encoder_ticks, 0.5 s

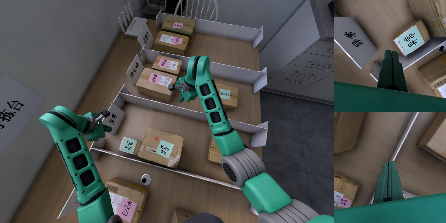R joints 3 -9 60 58 140 140 37, 491 -207 229, 0 23 -97, 100 0 0, 0. L joints 0 -8 56 62 140 140 41, 490 180 229, 0 -23 -97, -100 0 0, 0. Torso joints 382. Base. Camera 251 -23 829, 33 -15 -93, -41 -91 0
2084,1943,2728,2707,3641,3643,2471,0,2048,1953,2686,2753,3641,3644,2511,0,382,0,0,2048

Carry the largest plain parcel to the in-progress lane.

2084,1938,2729,2712,3642,3642,2472,0,2047,1950,2687,2754,3639,3645,2510,0,382,-116,112,2247
